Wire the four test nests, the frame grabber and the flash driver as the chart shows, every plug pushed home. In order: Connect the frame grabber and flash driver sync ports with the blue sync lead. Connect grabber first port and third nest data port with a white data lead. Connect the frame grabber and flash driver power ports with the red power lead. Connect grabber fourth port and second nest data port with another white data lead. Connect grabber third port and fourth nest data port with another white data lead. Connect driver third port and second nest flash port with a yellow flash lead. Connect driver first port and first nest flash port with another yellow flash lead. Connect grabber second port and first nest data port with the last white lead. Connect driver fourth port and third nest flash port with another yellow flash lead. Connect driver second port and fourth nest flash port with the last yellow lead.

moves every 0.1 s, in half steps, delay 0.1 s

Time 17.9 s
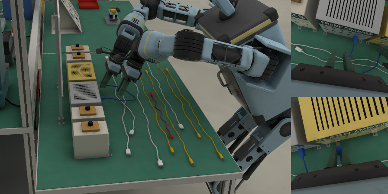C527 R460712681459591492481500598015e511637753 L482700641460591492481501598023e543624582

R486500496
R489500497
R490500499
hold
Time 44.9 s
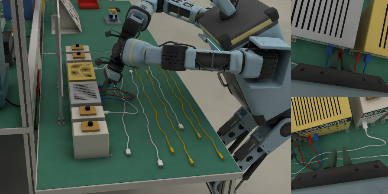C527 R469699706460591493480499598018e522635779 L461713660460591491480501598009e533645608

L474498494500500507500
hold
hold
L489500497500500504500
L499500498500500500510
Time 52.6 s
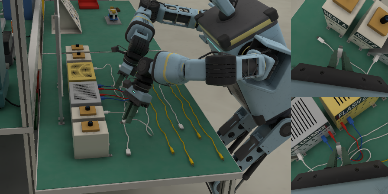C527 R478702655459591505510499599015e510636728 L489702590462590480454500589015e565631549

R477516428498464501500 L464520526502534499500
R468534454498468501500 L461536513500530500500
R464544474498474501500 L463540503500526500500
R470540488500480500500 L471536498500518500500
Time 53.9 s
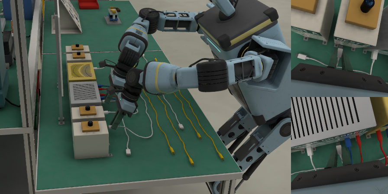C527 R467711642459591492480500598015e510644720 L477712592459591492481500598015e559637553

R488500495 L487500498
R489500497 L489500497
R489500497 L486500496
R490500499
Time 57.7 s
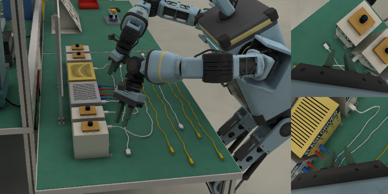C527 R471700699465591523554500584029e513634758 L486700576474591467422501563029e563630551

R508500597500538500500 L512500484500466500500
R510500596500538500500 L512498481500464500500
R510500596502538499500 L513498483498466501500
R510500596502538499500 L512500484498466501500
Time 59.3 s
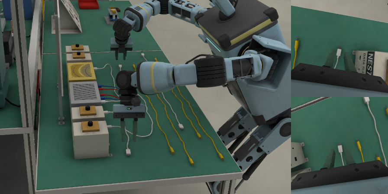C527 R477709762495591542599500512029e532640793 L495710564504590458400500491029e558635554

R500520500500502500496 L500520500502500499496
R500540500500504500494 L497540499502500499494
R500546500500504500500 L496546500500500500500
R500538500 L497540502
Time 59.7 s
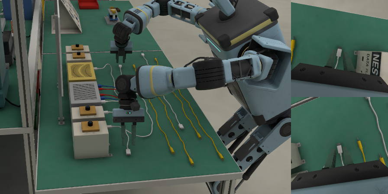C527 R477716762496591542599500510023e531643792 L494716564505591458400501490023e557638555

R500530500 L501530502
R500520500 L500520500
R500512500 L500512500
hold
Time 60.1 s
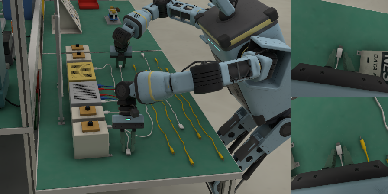C527 R477720762496590542600500510023e530645791 L494721564504591458400500490023e556641555

hold
R500502500500500500477 L500502500500500500477
hold
hold
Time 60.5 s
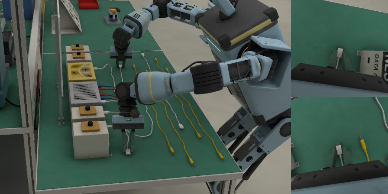C527 R477720762496590542600500510015e530645791 L494721564504591458400500490015e556641555

hold
R500498500 L500498500
R497478499500496500500 L499482505500502500500
R491454501500490500500e506476506 L496460514500506500500
R482442501500478500500 L492444537500516500500
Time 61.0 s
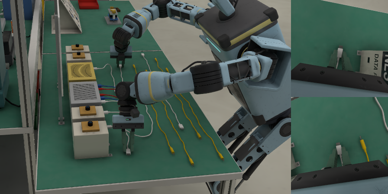C527 R476717762495591542599500512015e531642792 L494719565504591458400500492015e556639555

R474442503500468500500e503486505 L486442559500526500500e491462517
R471452503500464500500e512482509 L481448571500532500500e493474516
R471466503498462501500 L481460571502534499500e486472524
R477480500500462500500 L485478566501534497500
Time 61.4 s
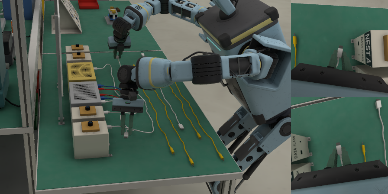C527 R471706762485591540594500535015e533639794 L491707578495591458401500512015e554633559

R477484500500462500500 L483480566500534500500
R479494500500462500500 L484492565500534500500
R478496499498460501500 L483496563500534500500
R481496499498460501500 L485498562500534500500
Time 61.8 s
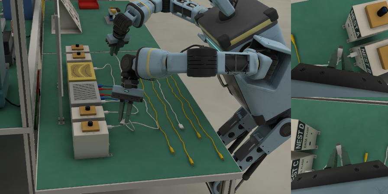C527 R466703762475591534580500561015e536639797 L488704592485591461407500537015e551630565

R481496499500462500500 L486498564500534500500
R480496498501462502500e513496511 L484496565500536500500
R481498499500462500500e513496511 L483496563500536500500
R481498499500462500500 L486496564502534499500
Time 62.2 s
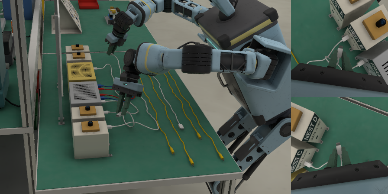C527 R462702762465590525559500581015e539639799 L484703606475591466420500560015e547630570

R481498499500462500500 L486498564502534499500
R480496498498462501500 L484498565501534502500
R480498498498462501500 L484498565501534502500
R482498497500460500500 L485498566500536500500
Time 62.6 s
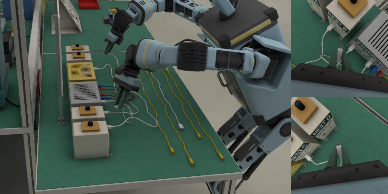C527 R458702762460591514533500594015e541640801 L481703620467591474438500579015e544630576

R483498498500460500500 L484498565500536500500e483498535
R480500498500462500500 L482504561500534500500
R477506497501462502500 L480512553500534500500
R471524494501464502500 L471528533500530500500
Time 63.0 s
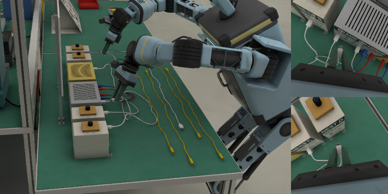C527 R454702761458591502505500600015e541641801 L478703634461591483461500592015e541631582

R464540491500468500500 L466538513500526500500
R467542491500474500500 L469540502500522500500
R473534493500482500500 L476532498500516500500
R486520496 L487518498
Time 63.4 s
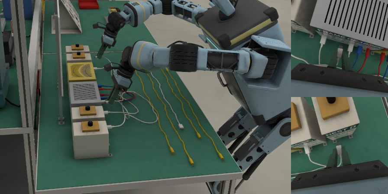C527 R447710759459591493483500598015e537644798 L471711637459591490479501598015e539637583

hold
hold
hold
hold
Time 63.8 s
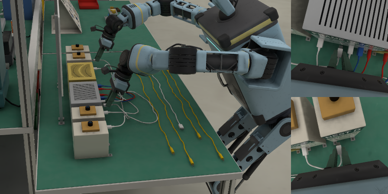C527 R446711759459591492481500598015e536644797 L470712637459591491480500598015e539638584

R498500501500498500500
R495500499 L495500499
R486500496 L489500497
R484500496e489492488 L487502498
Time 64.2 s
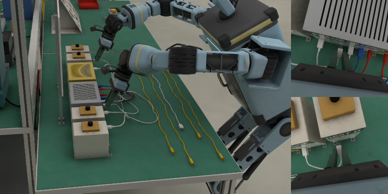C527 R444711759459591492480500598015e535644796 L469712636459591491480501598015e539638584

R485500495 L487500498
R487498498 L488500500
R487500498 L487500498
R490500499 L487500498501500502500
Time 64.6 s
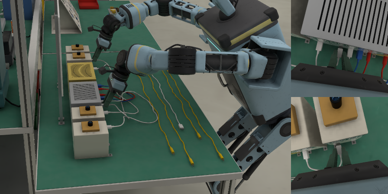C527 R442711758459591492480500598015e533643794 L468712636460591491480501598015e538639585

R492500498 L489500497
hold
hold
R485500497498500504500 L484500496
R476500495499500505500 L475500493499500505500
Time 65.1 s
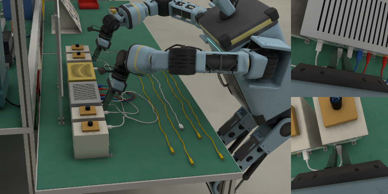C527 R442711758459591491480500598015e532643794 L467712636460591492480500598015e538639585

R474500494 L470500492
R474498494499500505500 L465500492500500507500
R472500495 L470498492
hold
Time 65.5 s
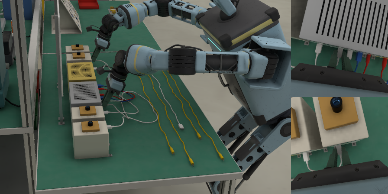C527 R441711758459591491480500598015e531644792 L466712636460591492481500598015e538640586

hold
R487500498500500504500 L486500496500500504500
R500500500500500500510 L499500498500500500510
R502500499500500500508 L502500499500500500508
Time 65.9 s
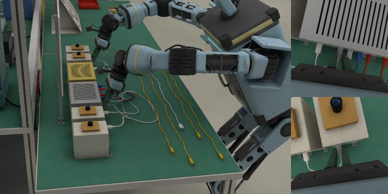C527 R441711758460591491479500598015e532643793 L466712636460591492481500598015e538639585

hold
R503500501
hold
hold
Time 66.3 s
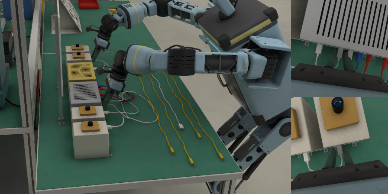C527 R441711758460591491479500598023e532644793 L466712636460591492481500598023e538639585

R501498502 L500496500
R510480501500502500500 L508478498500498500500
R523460503498506501500 L519458493500494500500
R545452506498516501500 L537450472500482500500
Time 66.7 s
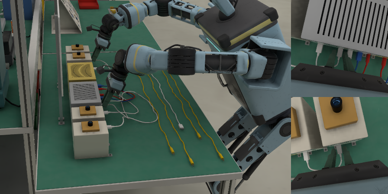C527 R442709758459591492480500598023e534642796 L467709635460591492480500598023e539636583

R566458506500528500500 L551456452500472500500e525456460
R565470504502534499500 L556468442500466500500
R556484505500538500500 L556482442500462500500
R545496506499538498500e519492512 L555496443500462500500
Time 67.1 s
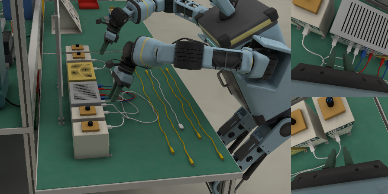C527 R455700759458591500501500600023e543641802 L478701625463591483460500591023e545629574

R538502506499536498500 L552502447500464500500
R534504503502536499500 L552504447500464500500
R534506503502538499500 L552504447500462500500
R534506503500538500500 L552504447499462498500
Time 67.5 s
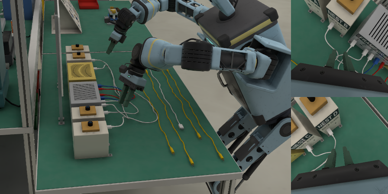C527 R463701761459591512529500596023e544640803 L489701614468591474436499577023e550627566

R535506505500536500500 L552506447499464498500
R535504505499536498500 L553506448498464501500e526496469
R535504505500536500500 L553504448498464501500e527494471
R535504505500536500500 L553504448500464500500e531496466
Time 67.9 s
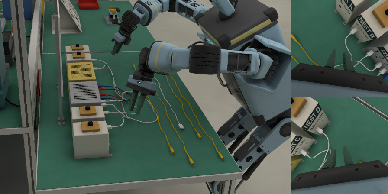C527 R471702762464591522554501584023e545640804 L501702602476591466417500556023e556627559

R535504505502538499500 L555504447500464500500
R537504504501538497500 L555506447500462500500
R536506502499536498500 L553506448500462500500
R536506502500536500500 L553504448499464498500
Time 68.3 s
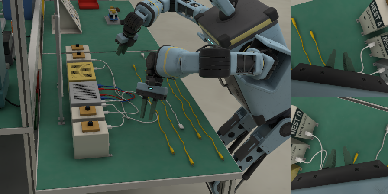C527 R479703763472591532575500566023e544640803 L513703590487591461405500531023e564628551

R537506504502536499500 L554506450499464498500
R539510503500536500500 L554514450500464500500
R541516504500536500500e499498498 L554518450500464500500e540510470
R543520503502536499500 L554522450500464500500e541512471
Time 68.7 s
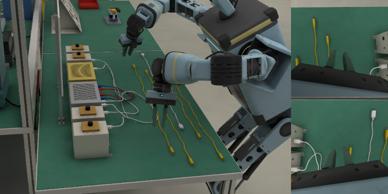C527 R487705763481591538590501543023e544640803 L524705579498591458400500504023e573630544

R539520503500534500500 L550522455500468500500e541518471
R531518501500526500500 L539520464500476500500e534516478
R522512501500518500500 L525514476500484500500
L512506489499492498500
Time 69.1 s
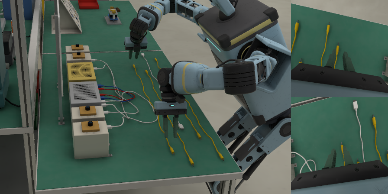C527 R494709764490590541598501522023e543641803 L534709570507591459401500483023e580633539

L503502498499496498500
hold
hold
R499520503500500500496 L499520498500498500496
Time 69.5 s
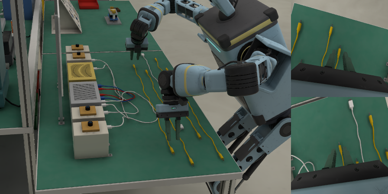C527 R495709764491591541598500520023e543641803 L535710569509591459402500480023e580633539

R500542504499500498494 L498540497500496500494
R499548503 L496546498
R498540501 L496538498
R499530503 L499530498
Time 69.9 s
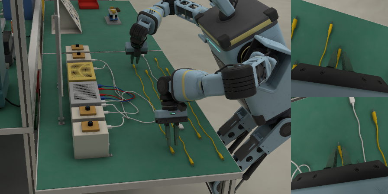C527 R495717765492591541598500520017e542644802 L534718569510591459402501478017e577637539

R501520502 L500522500
R500512500
L500504500
hold
